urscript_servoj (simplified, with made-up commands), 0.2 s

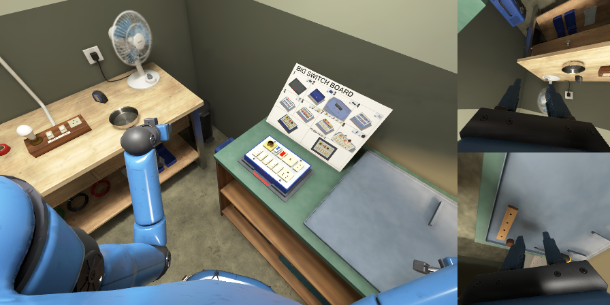R joints 56 1 129 -9 -112 26, 265 -543 108, 5 -32 -95, 100 7 3, 38. L joints 17 6 133 0 -87 0, 542 359 228, 75 23 -62, -30 95 0, 50. Torso joints 646. Base. Camera 102 16 763, 58 13 -80, 21 -98 0
right: servoj([0.9737, 0.0105, 2.2432, -0.1526, -1.9530, 0.4560])
right: rq_move(152)
left: servoj([0.2986, 0.0998, 2.3240, -0.0024, -1.5264, 0.0050])
left: rq_move(118)
set_torso([0.646])
set_base([0.000, 0.000, 0.0000])

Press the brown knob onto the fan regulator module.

right: servoj([1.1369, 0.0834, 2.1548, -0.1493, -1.9489, 0.5165])
left: servoj([0.2981, 0.0995, 2.3248, -0.0037, -1.5267, 0.0055])
set_base([0.000, 0.000, -0.0003])
